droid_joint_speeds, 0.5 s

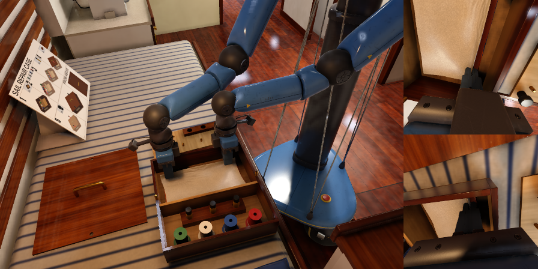R joints 14 31 59 5 -86 -150, 619 -327 768, 8 7 -99, -68 -72 -11, 2. L joints -48 39 46 -6 -85 5, 474 -188 768, 7 9 -99, -68 -72 -11, 2. Torso joints 655. Base. Camera 1002 106 1484, -57 -43 -70, -54 84 -7

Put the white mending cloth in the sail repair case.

[0.00, 0.00, -0.01, 0.00, 0.00, 0.00, 0.85, 0.00, 0.00, 0.00, 0.00, 0.00, 0.00, 0.85, 0.000, 0.000, 0.000, 0.000]
